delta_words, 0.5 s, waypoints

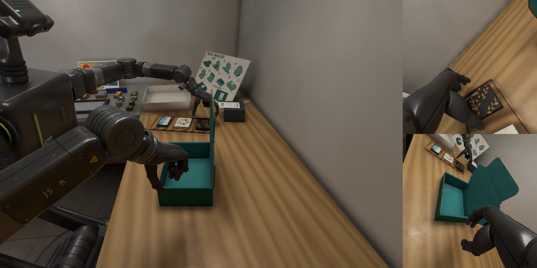R -84 366 394, 8 100 -3, 51 -1 86, 36, tips 15 21 124, 24 72 125, 6 73 125, -10 40 66, -22 39 59. L 14 466 986, 2 100 -1, -99 2 14, 96, tips 15 11 123, 23 -102 125, 6 -105 125, -10 -40 67, -22 -39 60. Base. Camera 539, 0 51 86, 100 1 0

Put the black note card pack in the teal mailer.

R right 0 close 1t500500500i500500500m500500500r500501500l501500499 L left 1 down 50 near 1 ccw 1t500500500i500498500m500500500r500500500l501500500 B500500500
